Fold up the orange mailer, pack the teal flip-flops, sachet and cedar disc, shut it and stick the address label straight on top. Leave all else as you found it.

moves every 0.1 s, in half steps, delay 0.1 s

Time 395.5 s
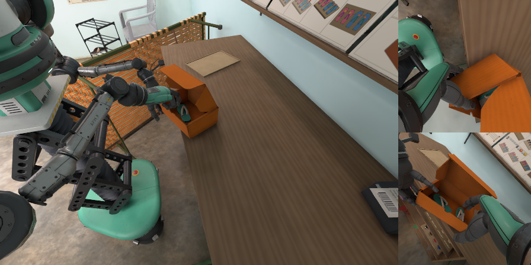C548 R467608375516598514573479565078t515500624i524593626m506593626r490540566l479539559e421567269 L461631416566520428514402485080t514500626i520402626m504408626r487407622l472406608e347596439

Rt518526501i500517495m497491503r500498494
Rt514535494i502515495m499483497
Rt509539486i503514494m500483496 Lt500471501i500518503
Rt505539480i502513493m501483495
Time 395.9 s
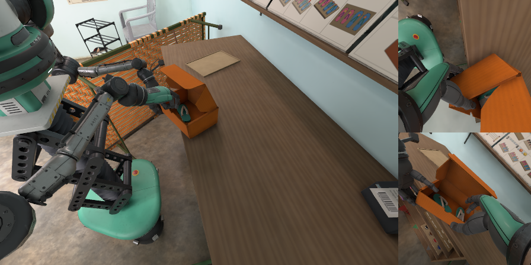C548 R467608375516598514573479565052t536528624i523610622m503579627r490538560l479538554e421567269 L461631416566520428514402485080t514500626i520402626m504408626r487407622l472406608e347596439

Rt500534476i501510494m501485493
Rt496528474i501508494m501485493 Li499521503
Rt497518481i501510492m501486492
Rt498509489i501511492m500487491
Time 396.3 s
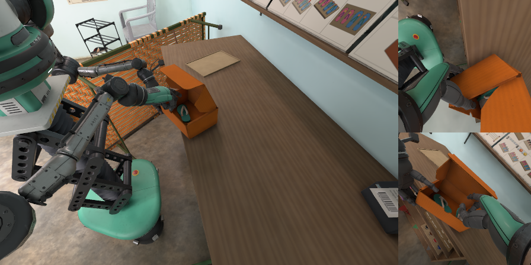C548 R467608375516598514573479565002t539574597i525625614m505557618r490538559l479538554e421567269 L461631416566520428514402485081t514500626i521401626m504408626r487407622l472406608e347596439

Ri501512490m500488490
Rt501501499i501509491m499489490
Rm499490489
R500502497499502501500i501505494m501491488
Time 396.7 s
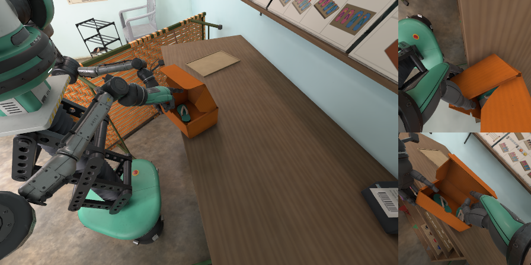C548 R467608375516598514573479565000t537583587i526638603m505540606r490538559l479538554e421567269 L461631416566520428514402485080t514500626i521402626m504408626r487407622l472406608e347596439

R499512489491508510500t501500499i500505494m501492488
R499524480484514518500i500505494m501493487 Lt501471501i499518503
R497528476480518522500i500505494m500496490
R496528475480520525500i501505494m500498492
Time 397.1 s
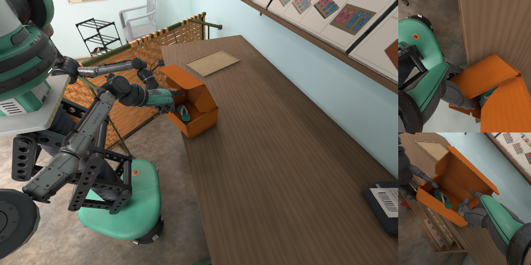C548 R466611372509599507578488562000t539583586i526641601m505529590r490538559l479538554e422568271 L461631416566520428514402485081t515500626i521401626m504408626r487407622l472406608e347596439

R496526475480520522500i501504494m500501494 Li499521503
R497526476480520522500i501502497m500501495
R496526478480520522500m500502495
R497522479481518521500i500502497m500502495
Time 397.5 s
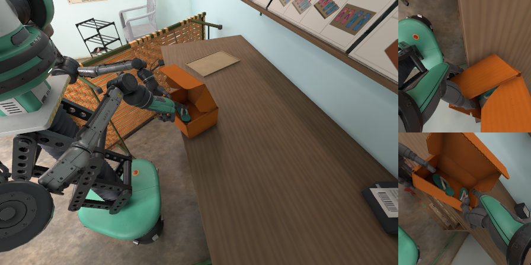C548 R464617366491599493586511549000t539583586i527644597m505528580r490538559l479538554e425570275 L461631416566520428513402485080t515500626i520401626m504408626r487407622l472406608e347596439

R498512487488510513500i500503496m500502495
R498504496m500502496
Rm500503496
Rm500503496
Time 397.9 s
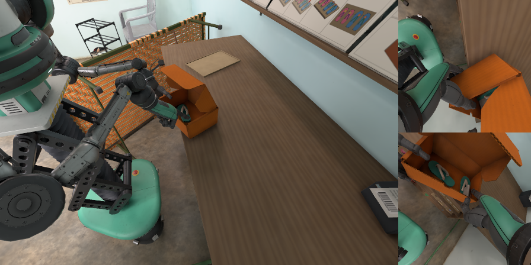C548 R463620363480597485588524541000t539583586i527644596m505531573r490538559l479538554e426571278 L461631416566520428513402485080t515500626i520402626m504408626r487407622l472406608e347596439

R500500500499500499500m500503496
R504506498493500496500m500503496
R508514497487498491500m500503496 Lt499471501i499518503
R508520497487498488500m500503497
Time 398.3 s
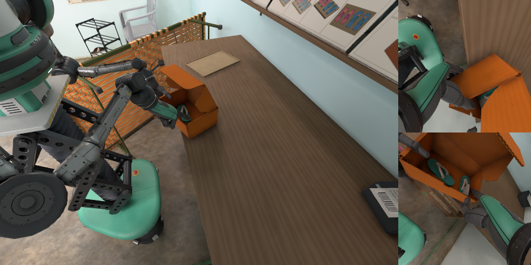C548 R464621363482597482589524540000t539583586i527644596m505536568r490538559l479538554e426572279 L461631416566520428513402485080t515500626i520402626m504408626r487407622l472406608e347596439

R505520497487498488500m500504497
R504518498485498489500
R504516498487498491500
R503514500490496491500e506500511
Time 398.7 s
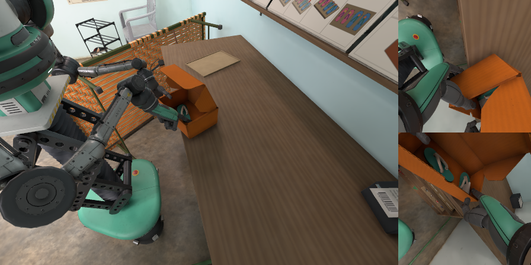C548 R466625362491595471590521539000t539583586i527645596m505540564r490538559l479538554e427573282 L461631416566520428513402485081t515500626i520400626m504408626r487407622l472406608e347596439

R501514499491496492500
R501508499
hold
hold
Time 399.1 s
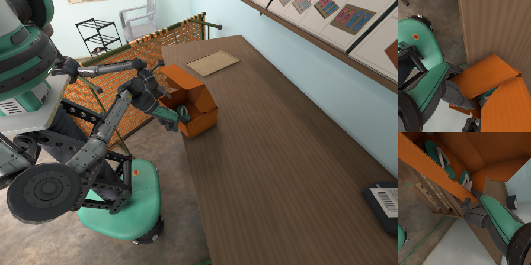C548 R466628361495594466590519540000t539583586i527645596m505540564r490538559l479538554e428574284 L461631416566520428513402485081t515500626i520400626m504408626r487407622l472406608e347596439

R497500503500498500500
R495500506500496500500
R493500510501496501500
R493502510504496501500
R493506510510496504500
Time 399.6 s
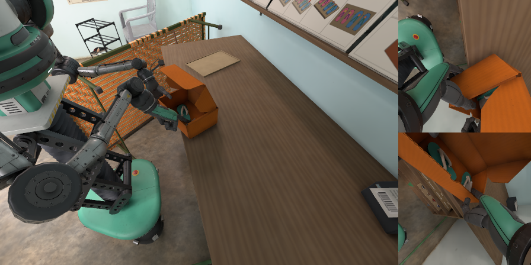C548 R466628363496594466589519542000t539583586i527645596m505540564r490538559l479538554e428574285 L461631416566520428514402485081t515500626i520400626m504408626r487407622l472406608e347596439

R493510510514496505500
R493512510519496506500i500501499
R495512512522498509500
R496510513520498510500
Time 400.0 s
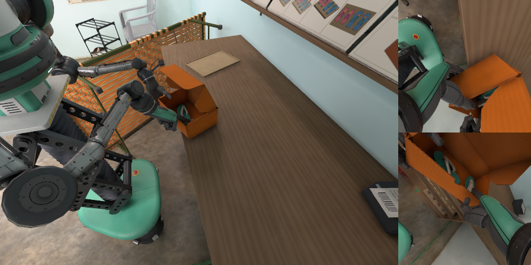C548 R464630365494597476587517546000t539583586i527645595m505540564r490538559l479538554e426574282 L461631416566520428514402485081t515500626i521400626m504408626r487407622l472406608e347596439

R498510511518500510500i501502496
R499506507512500508500i502504493
R499502504
Ri502504493
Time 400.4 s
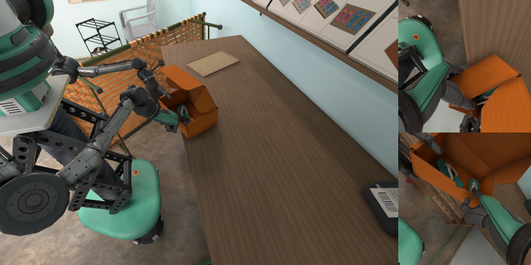C548 R463632368487598488586517549000t539583586i527646594m505540564r490538559l479538554e424574280 L461631416566521428514402484081t514500626i521400626m504408626r487407622l472406608e347596439

Ri501504493
Ri500504493
R498500509501500501500i499504493
R495502517i499500499
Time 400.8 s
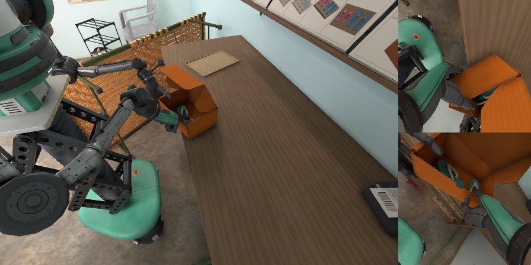C548 R463632368487598488585517549000t539583586i528649590m505540564r490538559l479538554e424574280 L461631416566521428514402485081t515500626i520400626m504408626r487407622l472406608e347596439

R494502522504500501500i500498503
R494502522504502501500i500497504
R495500520
R495500517
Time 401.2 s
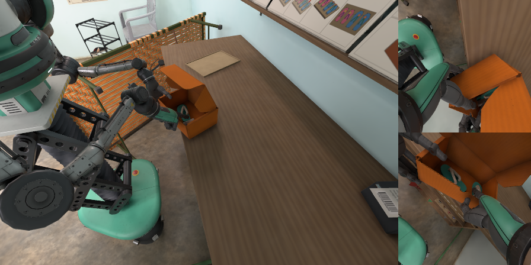C548 R462633373485599491586517549000t539583586i527646594m505540564r490538559l479538554e425576283 L461631416566520428514402485081t515500626i520400626m504408626r487407622l472406608e347596439

Rt499500500
Rt497499499
Rt498497501
Rt498496501
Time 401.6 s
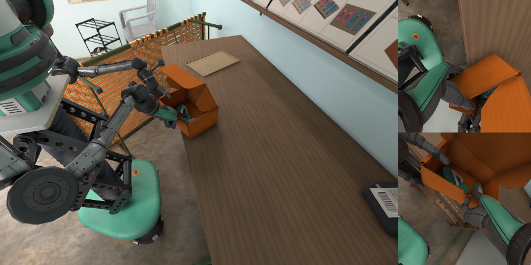C548 R462633375485599491586517549000t538583586i527644597m505540564r490538559l479538554e425577285 L461631416567520428513402485081t515500626i520400626m504408626r487407622l472406608e347596439

R500496500t499500500
R499484499496500502500t501502499
R496470496495500503500t502503499
R497466492493502502500t500503499
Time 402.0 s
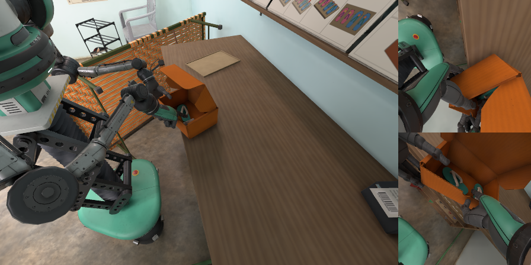C548 R461631375485598490586518548000t536581586i527644597m505540564r490538559l479538554e425576285 L461631416566520428513402485081t515500626i520400626m504408626r487407622l472406608e347596438

R499468483492506500500t497503496
R504470474492508500500t500501500e512484492
R508472467490508502500
R508474464490510502500
